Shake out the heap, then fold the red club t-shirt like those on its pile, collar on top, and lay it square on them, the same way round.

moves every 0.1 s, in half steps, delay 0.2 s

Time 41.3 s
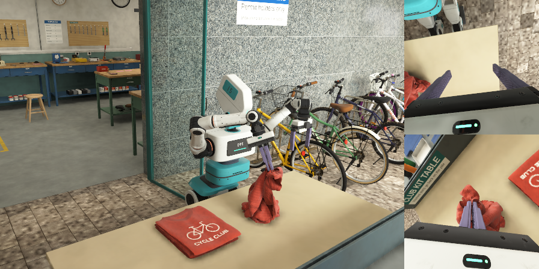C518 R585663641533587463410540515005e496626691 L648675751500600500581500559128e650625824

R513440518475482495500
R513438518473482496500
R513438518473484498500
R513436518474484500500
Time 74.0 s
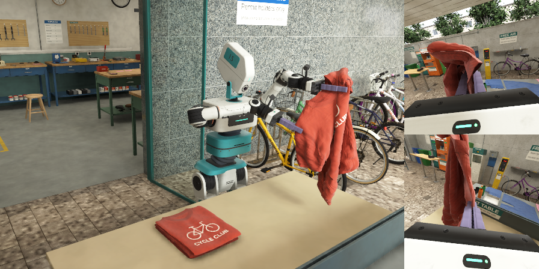C518 R622621662583534456453500412003e495609674 L669569657576500435435500424010e621573776

R462450485500506500500 L493496507500508500500e523498519
R464444485500506500500 L493496509500508500500e523500519
R466436486500508498500 L493500509500508500500e523500521
R468428488500508498500 L491498511500508500500e523500521
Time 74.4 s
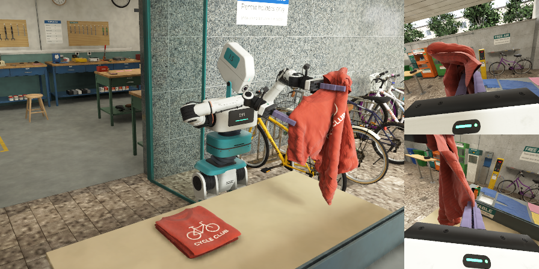C518 R612610658581534452449500414003e486606676 L667568659571500430430500429010e626573781

R472422490498506498500 L489498512500508500500e523500521
R479416493498506498500 L490498514500508500500e523502523
R483416494500508498500 L488498514500508500500e521502523
R489430495499506496500 L491498511502508500500e517502518
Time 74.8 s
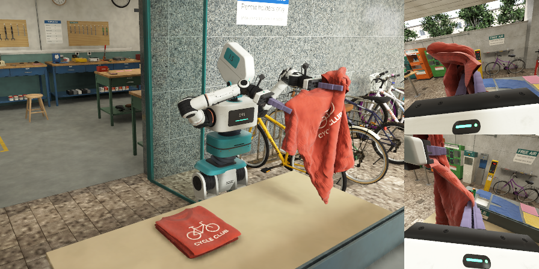C518 R606594656579532448445500416003e483600679 L665568661566500425425499434010e631573785

R496450499 L495500507
R498476498500502498500 L496500503500502498500
hold
hold
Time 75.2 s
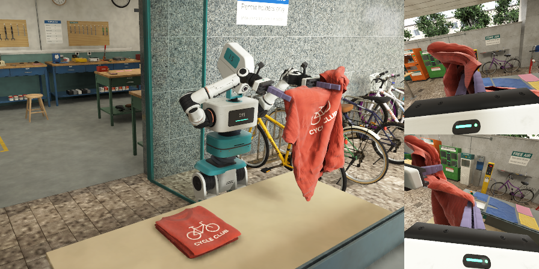C518 R604581655578531446443500418003e485595681 L663568664563501422422500437010e634573789

hold
hold
hold
hold
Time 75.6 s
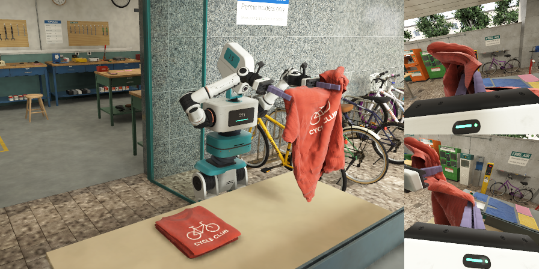C518 R604581655578531445442501418003e485594682 L663568664563500422422500437010e635573790

hold
hold
hold
hold
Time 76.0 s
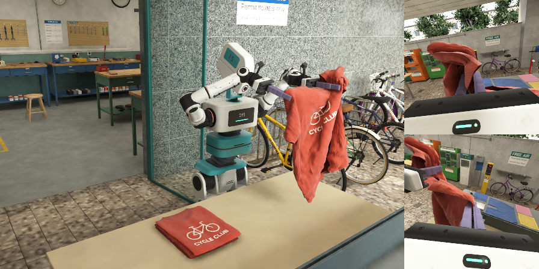C518 R604581655578531445442501418003e485594682 L663568664563500423423500437010e635573790

hold
hold
hold
hold
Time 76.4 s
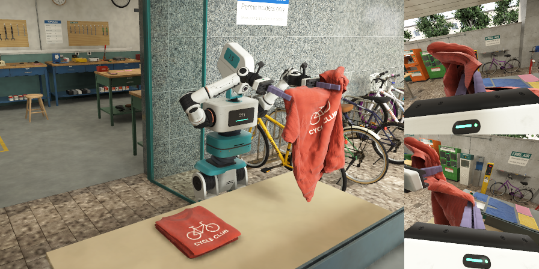C518 R604581655578531445442501418003e485594682 L663568664563500422422500437010e635573790

hold
hold
hold
hold
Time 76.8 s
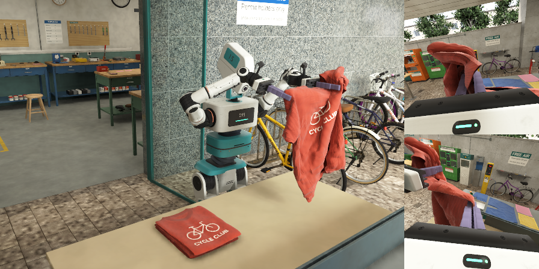C518 R604581655578531445442501418003e485594682 L663568664563500422422500437010e635573790

hold
hold
hold
hold
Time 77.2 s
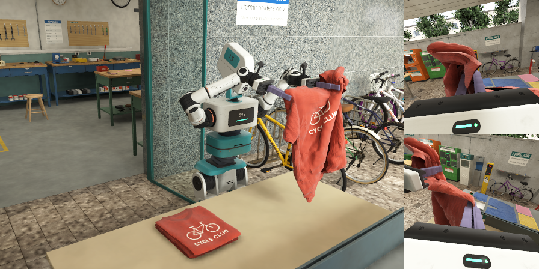C518 R604581655578531445442501418003e485594682 L663568664563500422422500437010e635573790

hold
hold
hold
hold
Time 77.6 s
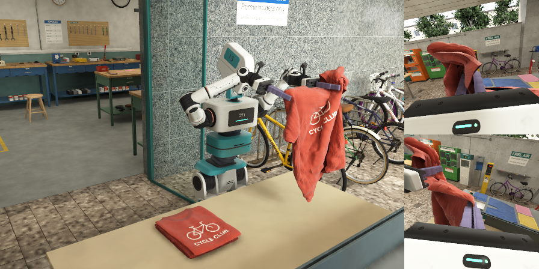C518 R604581655578531445442501418003e485594682 L663568664563500422422500437010e635573790

hold
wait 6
L500500500500500500540
L500500500500500500540
L500500500500502500540
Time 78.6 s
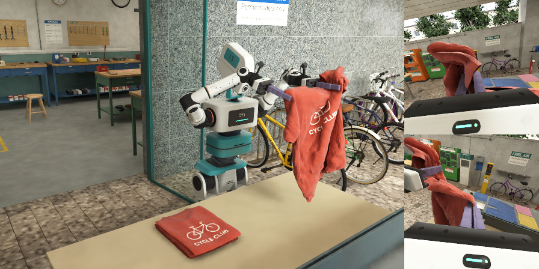C518 R604581655578531445442501418003e485594682 L663568664563500422422500437010e635573790

L500500500500502500540
L500500500500500500540
L498498498500500500540
L498498498500500500540
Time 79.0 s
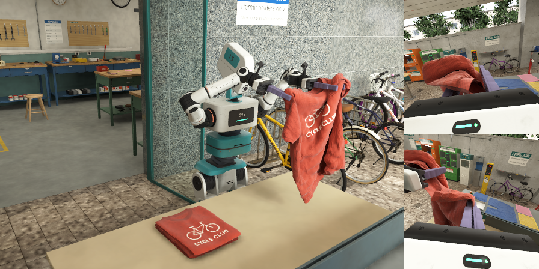C518 R604581655578531445442501418003e485594681 L663568664563501422422499437050e635573790

L498500500500500500540
L500500500500500500526
L500500500
hold
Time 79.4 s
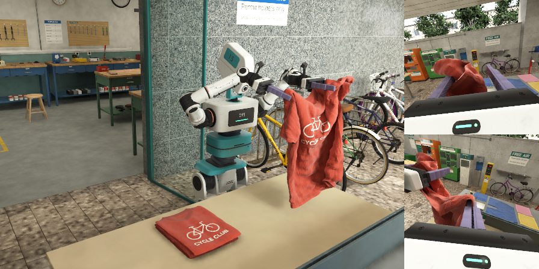C518 R604581655578531445442501418003e485594682 L663568664563501422422499437090e635573790

hold
hold
hold
hold
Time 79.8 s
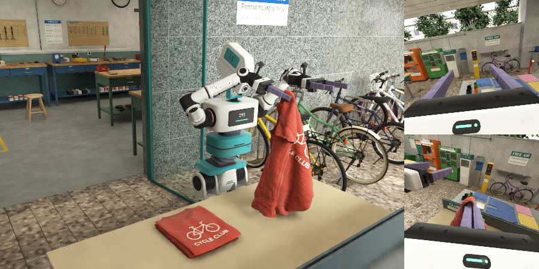C518 R604581655578531445442501418003e485594681 L663568663563501422422499437110e635573789

hold
hold
hold
hold
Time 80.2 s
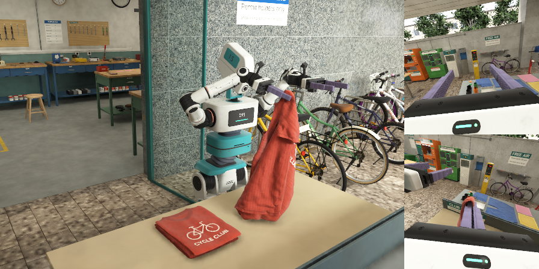C518 R604581655578531445442501418003e485594682 L663568663563501422422499437110e635573790

hold
hold
hold
hold
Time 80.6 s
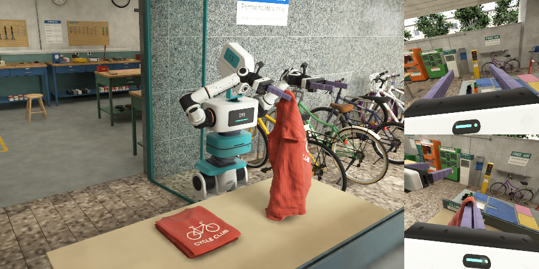C518 R604581655578531445442501418003e485594682 L663568663563501422422499437110e635573790

hold
hold
hold
hold
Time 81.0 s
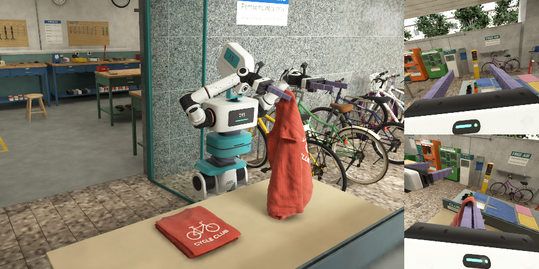C518 R604581655578531445442501418003e485594682 L663568664563501422422499437110e635573790

hold
hold
hold
hold
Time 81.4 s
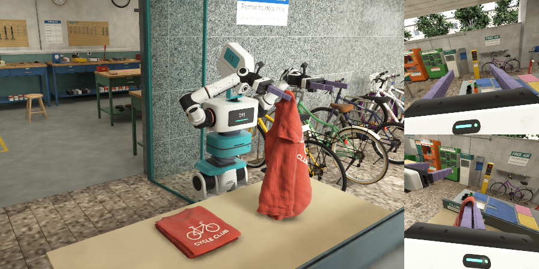C518 R604581655578531445442501418003e485594682 L663568664563501422422499437110e635573790

hold
hold
hold
hold
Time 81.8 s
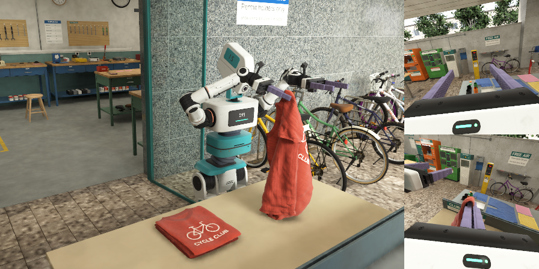C518 R604581655578531445442501418003e485594682 L663568664563501422422499437110e635573790

hold
R495488497494500503500 L502498512500508498470
R491476493491500507500 L503498524498516498500
R489462493489500510500 L507498535496522499500
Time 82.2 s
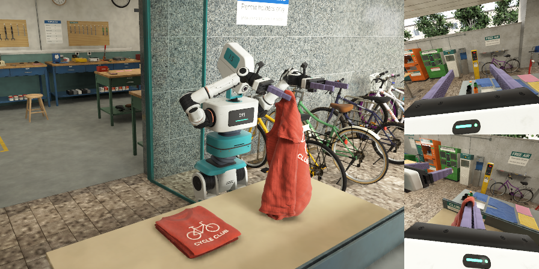C518 R604580655578531445442500418003e485594682 L663568664562500422422500438110e635573790

R487456492485500510500 L503500540495528497500
R486456490483500510500 L500500542495532497500
R489460491484500512500 L496500543495532497500
R491460495482500513500 L490502542495532497500
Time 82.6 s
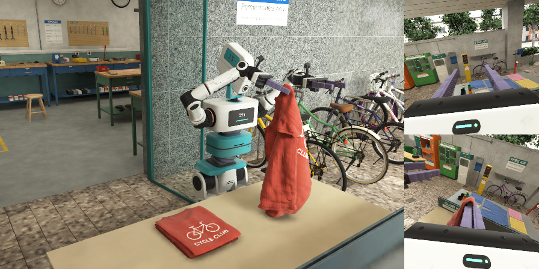C518 R601572653575531442443488419003e486591683 L664568671547497412412500453080e645575802

R495462497480498515500 L483504539496532499500
R498464498480496517500 L479506539498532500500
R498464500478496519500 L475512542498530500500
R496464501477494521500e513472520 L472516544498530500500
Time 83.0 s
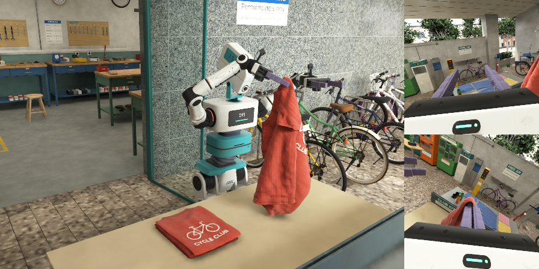C518 R599564652573531439447470421003e489587686 L661568681524493403403500476080e655583818

R496466503477494521500 L472520544498532500500
R494468503479494521500 L470526544498532500500
R496470503479496521500 L468530545498532500500
R497470505479494521500 L467532543498532500500
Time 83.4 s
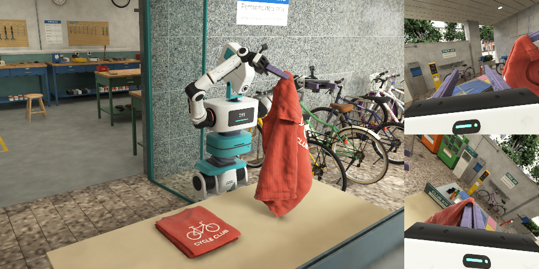C518 R599556652570533437457449426003e492581690 L655572691500491400400500500080e658589831

R495474505477494521500 L469534541498532500500e510530529
R496476503477494521500 L469538537498532500500
R496480503479496523500 L470542534500530500500
R497484505479494523500 L474546530508522497500e506520515
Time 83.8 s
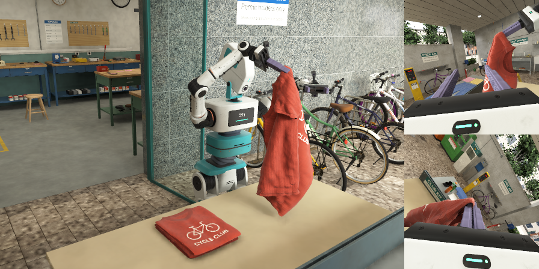C518 R598551653568533435468433433003e495577693 L648578699479489403402500521080e659594839

R497486505479492521500 L477552527515514494500e498508518
R497488505481492521500 L479560523519508491500e493498519
R499490506481492523500 L481568521521506491500e492498517
R501490508481492523500 L482574519523504491500e496500513
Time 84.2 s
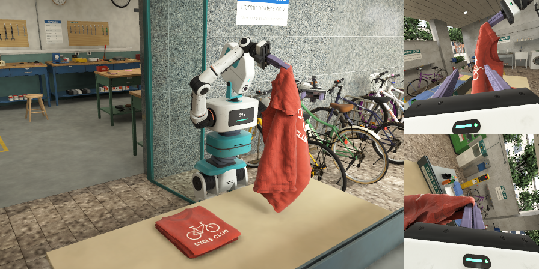C518 R597547654565534432486418445003e497575696 L642590707462496407407500538080e661599843

R501492508481492523500 L480582517523504489500e497504510
R501494508481492523500 L480586515523504489500e501508506
R501494508483492523500 L484586512523504491500e504510501
R501496508486494518500 L487572508519504491500e506508497
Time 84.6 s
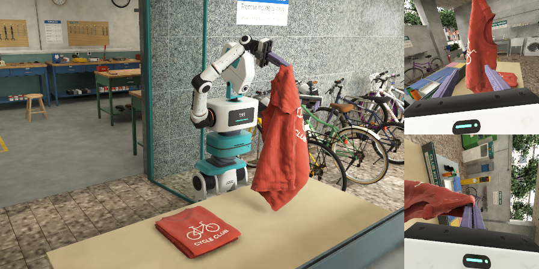C518 R597545655563536431505410457003e500572699 L638608711460515410409501541080e660600846

R501500504489496512500 L491550505513502494500e505506495
R500500500 L494526503e502502498
R500498500498500502500
hold
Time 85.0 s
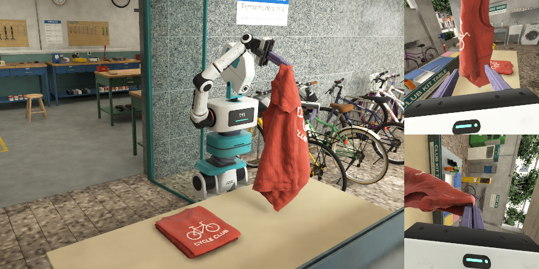C518 R597545656562537430518407467003e501571700 L635621712459527413410500543080e661602846

R500500502
hold
hold
hold
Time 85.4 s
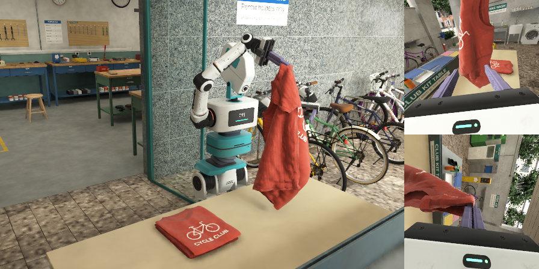C518 R597545657561537430518408467003e502571701 L635622712459528413410500543080e661602846

hold
hold
hold
hold
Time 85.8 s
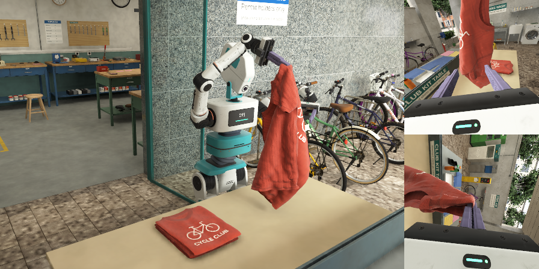C518 R597545656561537430518408467003e502571701 L635621712459528413410500543080e661602846

hold
hold
hold
hold
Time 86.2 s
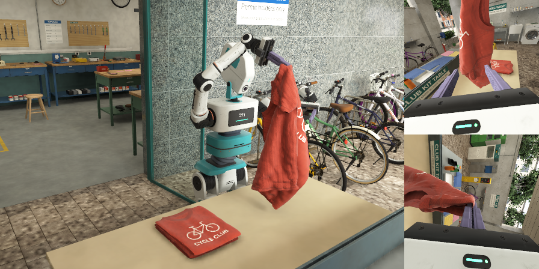C518 R597545656561537430518408467003e502571701 L635621712459528413410500543080e661602846

hold
hold
hold
hold
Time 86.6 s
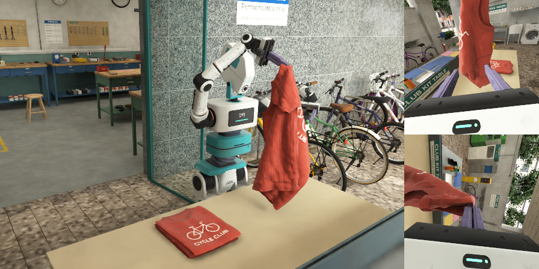C518 R597545656561537430518408467003e502571701 L635621712459528413410500543080e661602846

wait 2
Le506512499
Le512526498
Le512528498
Le512530496
